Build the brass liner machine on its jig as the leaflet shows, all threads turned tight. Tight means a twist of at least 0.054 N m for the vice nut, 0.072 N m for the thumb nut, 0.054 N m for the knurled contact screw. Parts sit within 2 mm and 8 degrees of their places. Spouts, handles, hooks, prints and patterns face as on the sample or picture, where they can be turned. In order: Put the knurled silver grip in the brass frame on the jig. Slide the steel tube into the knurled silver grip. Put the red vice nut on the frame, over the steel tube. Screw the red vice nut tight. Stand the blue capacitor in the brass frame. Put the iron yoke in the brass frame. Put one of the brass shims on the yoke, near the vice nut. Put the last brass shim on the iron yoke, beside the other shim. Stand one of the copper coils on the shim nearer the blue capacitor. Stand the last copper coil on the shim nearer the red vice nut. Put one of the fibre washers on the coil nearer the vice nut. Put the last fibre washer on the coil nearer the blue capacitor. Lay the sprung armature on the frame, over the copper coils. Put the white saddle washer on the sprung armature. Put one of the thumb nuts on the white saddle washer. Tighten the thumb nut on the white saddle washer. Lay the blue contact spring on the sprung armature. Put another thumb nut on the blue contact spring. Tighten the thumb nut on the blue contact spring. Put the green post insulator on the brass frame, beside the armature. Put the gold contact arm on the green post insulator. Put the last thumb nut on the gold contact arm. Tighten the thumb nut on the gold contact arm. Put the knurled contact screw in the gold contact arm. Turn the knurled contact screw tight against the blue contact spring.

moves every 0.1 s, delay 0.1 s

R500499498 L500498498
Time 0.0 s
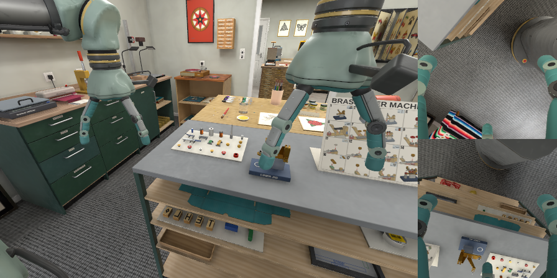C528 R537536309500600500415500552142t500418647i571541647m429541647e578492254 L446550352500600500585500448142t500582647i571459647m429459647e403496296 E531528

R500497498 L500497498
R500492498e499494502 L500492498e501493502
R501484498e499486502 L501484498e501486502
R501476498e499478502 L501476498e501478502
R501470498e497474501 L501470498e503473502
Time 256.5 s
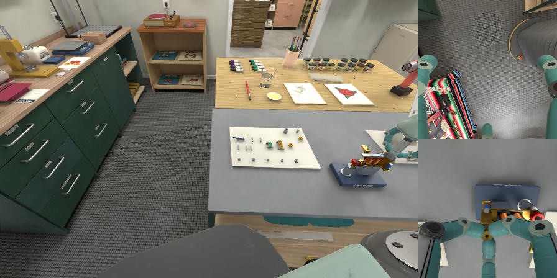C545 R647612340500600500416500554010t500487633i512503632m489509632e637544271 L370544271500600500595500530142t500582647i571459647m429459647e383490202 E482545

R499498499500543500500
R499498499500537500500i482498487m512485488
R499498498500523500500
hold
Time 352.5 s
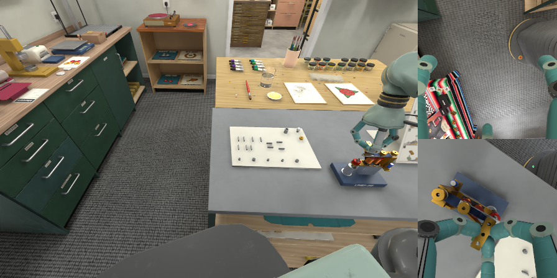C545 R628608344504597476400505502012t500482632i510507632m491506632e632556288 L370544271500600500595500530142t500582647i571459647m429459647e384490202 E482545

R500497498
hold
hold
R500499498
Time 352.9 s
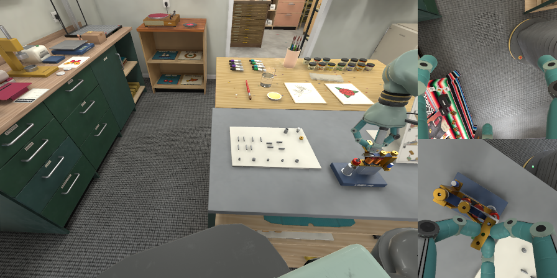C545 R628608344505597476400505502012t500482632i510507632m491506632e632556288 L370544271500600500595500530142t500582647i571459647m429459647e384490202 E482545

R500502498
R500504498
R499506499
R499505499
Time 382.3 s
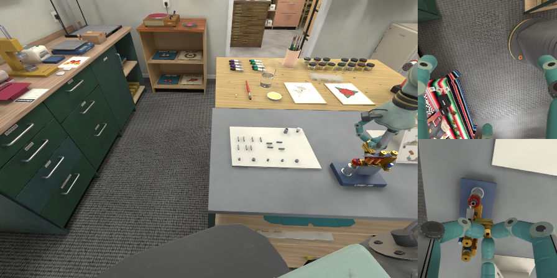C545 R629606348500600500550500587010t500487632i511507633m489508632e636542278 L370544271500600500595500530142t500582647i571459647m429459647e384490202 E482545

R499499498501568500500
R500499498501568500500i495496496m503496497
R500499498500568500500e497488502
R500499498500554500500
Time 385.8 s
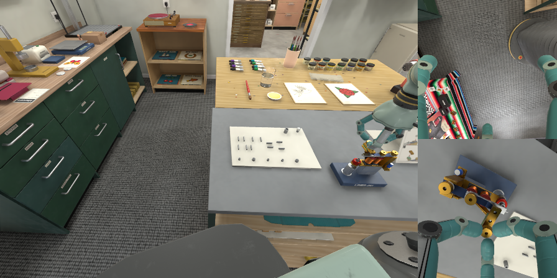C545 R629605348500600500400500492016t500484632i514508633m486508632e636547278 L370544271500600500595500530142t500582647i571459647m429459647e384490202 E482545

R500499499500432500500
R499498499500432500500
R500498498500432500500
R499498498501432500500
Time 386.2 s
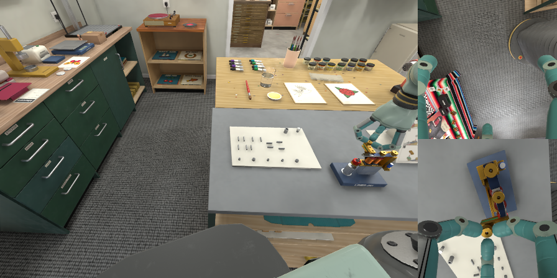C545 R629605348500600500437500422016t500484632i514508633m486508632e636548278 L370544271500600500595500530142t500582647i571459647m429459647e384490202 E482545

R500499498501432500500
R500500499500433500500
R500501499500446500500
R499500499500468500500
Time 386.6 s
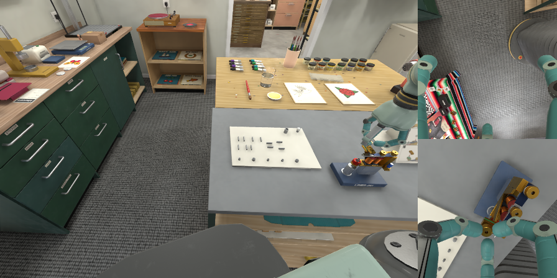C545 R629606348500600500513500401016t500484632i514508633m486508632e636548278 L370544271500600500595500530142t500582647i571459647m429459647e384490202 E482545

hold
hold
hold
Rt500505500i496497500m504498500
R500499499
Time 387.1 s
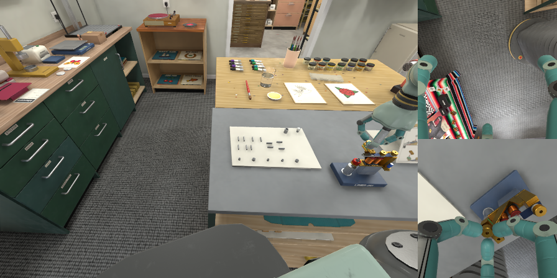C545 R629606348500600500531500405016t500484632i514508633m486508632e636548278 L370544271500600500595500530142t500582647i571459647m429459647e384490202 E482545

Rt500502500i496497500m504498501
Rt500499500i500500499m504497501
Rt500502499i497498498m501499499
Rt500504497i495496496m503498496
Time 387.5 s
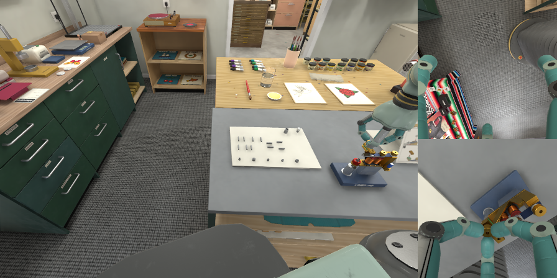C545 R629606348500600500531500405011t500485633i512507633m490506633e636548278 L370544271500600500595500530142t500582647i571459647m429459647e384490202 E482545

R500500499500505500500t500505497
R500500499500526500500i495497497e500503503
R500500498500549500500m503498498
R500500498500566500500
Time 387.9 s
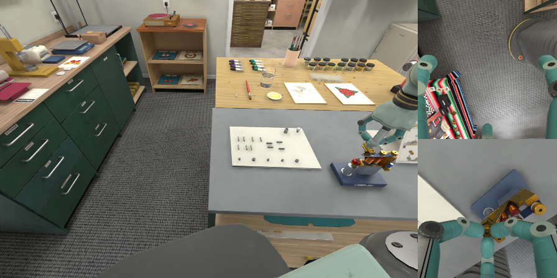C545 R629606348500600500524500403010t500486632i511507633m489506632e636548278 L370544271500600500595500530142t500582647i571459647m429459647e384490202 E482545

R500500498500571500500
R500500498500572500500
R500500498500573500500
R499500498500573500500
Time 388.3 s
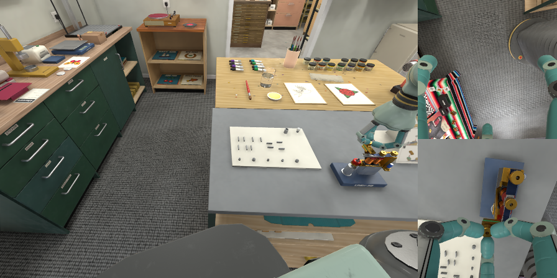C545 R630606348500600500438500421010t500486632i511507632m489506632e636548278 L370544271500600500595500530142t500582647i571459647m429459647e384490202 E482545

R499500498500573500500e500502502
R499500498500572500500
R499500498500572500500
R499500498500572500500
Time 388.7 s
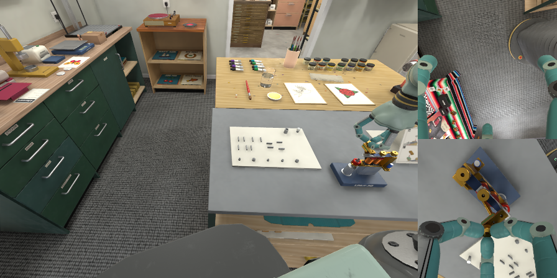C545 R629606348501600500400501496010t500486632i511507632m489506632e636548278 L370544271500600500595500530142t500582647i571459647m429459647e384490202 E482545

R499500498500572500500
R499500498500572501500
R499500498500573501500
R499500498500573501500
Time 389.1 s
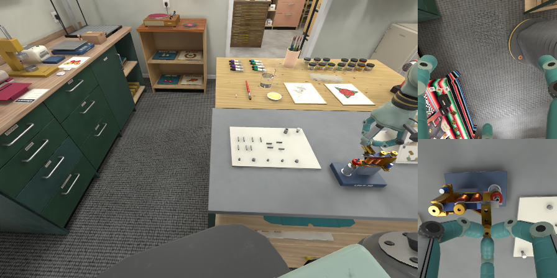C545 R629606348501600500424500565010t500487632i511507632m489507632e636547278 L370544271500600500595500530142t500582647i571459647m429459647e384490202 E482545

R499500498500573500500
R499500498500572500500e499497502
R499500498500572500500i497496498
R499500498500572500500
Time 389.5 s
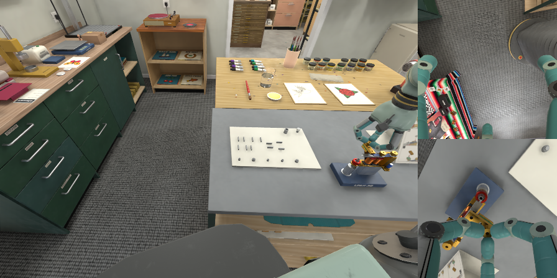C545 R629606348500600500501500600010t500487632i511507632m489507632e636545278 L370544271500600500595500530142t500582647i571459647m429459647e384490202 E482545

R499500498500572500500e499496501
R499500498500572500500t500503499m504495497
R499500498500572500500
R499500498500573500500e498491501
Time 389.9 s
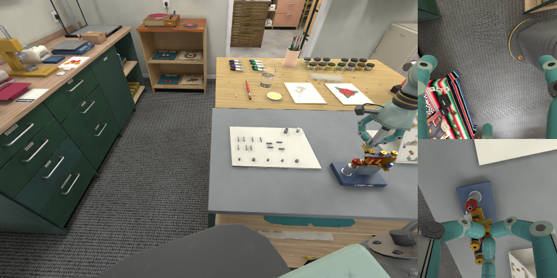C545 R629606348500600500576500565010t500487632i512505633m489508632e636543278 L370544271500600500595500530142t500582647i571459647m429459647e384490202 E482545

R499500498501567500500t500502499i494500497
R499500499501546500500
R500500499500523500500
Ri492503497
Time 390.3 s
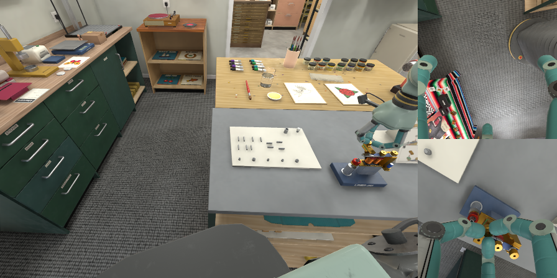C545 R629606348500600500599500490010t500488632i514503633m490508632e635538278 L370544271500600500595500530142t500582647i571459647m429459647e384490202 E482545

hold
hold
Ri495500498m502496498
Rt500501500i498501500m501499500
Rt500499500i501500500m499500500
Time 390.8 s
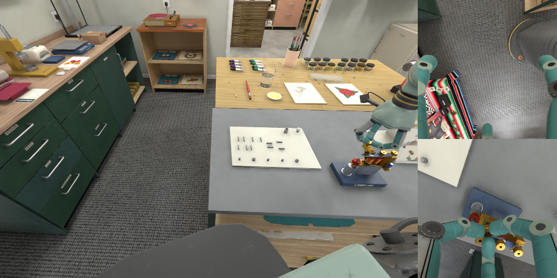C545 R629606348500600500599500487010t500488632i513504633m489508632e635538278 L370544271500600500595500530142t500582647i571459647m429459647e384490202 E482545

Rt500497500i502501500m498501500
Rt500496500i503502500m497502500
hold
Ri501502500m498501500
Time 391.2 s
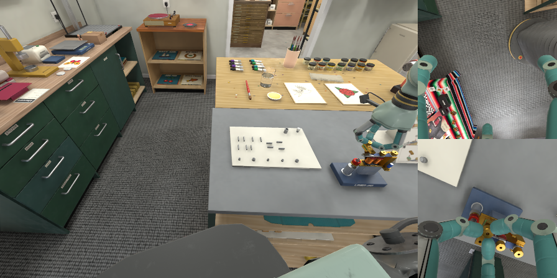C545 R629606348500600500599500487017t500484632i516505633m487509632e635538278 L370544271500600500595500530142t500582647i571459647m429459647e384490202 E482545

Ri499502500m499500500
R499498498500495500500i499502499m499499500
R499497498500476500500
R499497498500455500500i499501500
R500497498500439500500e503515498
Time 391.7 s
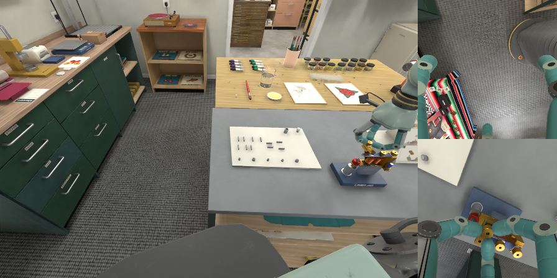C545 R629606348500600500600500494017t500484632i515507632m486509632e635539278 L370544271500600500595500530142t500582647i571459647m429459647e384490202 E482545

R500498498500434500500
R499498499500433500500
R499498499500433500500
R499498499500433500500
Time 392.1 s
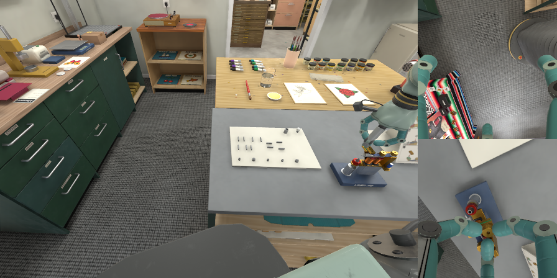C545 R629606348500600500577500563017t500484632i514508633m486508632e636543278 L370544271500600500595500530142t500582647i571459647m429459647e384490202 E482545

R500499498500433500500
R500499498500434500500
R500499498500434500500
R499498498500433500500
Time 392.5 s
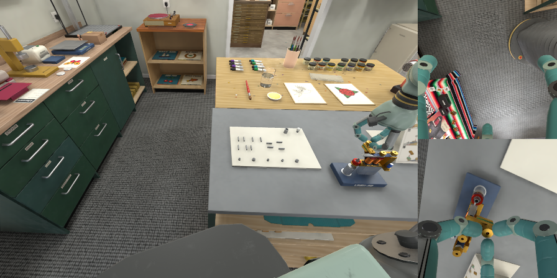C545 R629606348500600500499500600017t500484632i514508633m486508632e636545278 L370544271500600500595500530142t500582647i571459647m429459647e384490202 E482545

R500498498500433500500
R500499498500433500500
R500499499500433500500
R500499499500433500500
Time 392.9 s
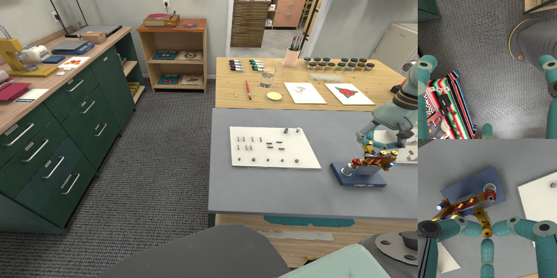C545 R629606348500600500427500569017t500484632i514508633m486508632e636546278 L370544271500600500595500530142t500582647i571459647m429459647e384490202 E482545

R500499499500433500500
R500502498500433500500
R499504498500438500500
R499503498500458500500
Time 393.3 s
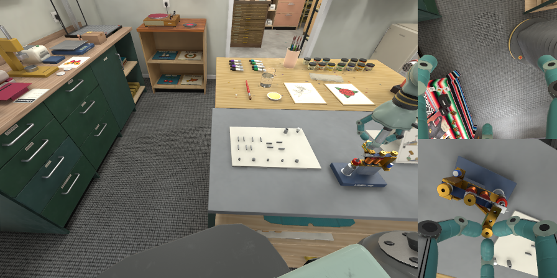C545 R629606348500600500400500506017t500484632i514508633m486508632e636547278 L370544271500600500595500530142t500582647i571459647m429459647e384490202 E482545

R499501499501479500500
hold
hold
hold
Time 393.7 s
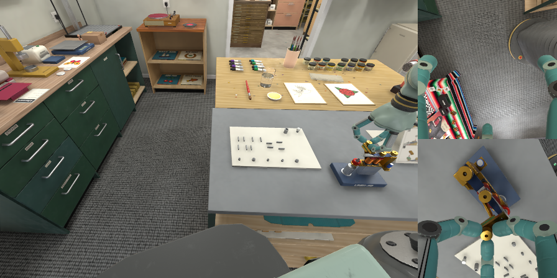C545 R629607348500600500405500469017t500484632i514508633m486508632e636547277 L370544271500600500595500530142t500582647i571459647m429459647e384490202 E482545

Rt500505501i495498500m504498501
hold
Rt500499500i495497500m504498500
Rt500501499i499499499m502499499
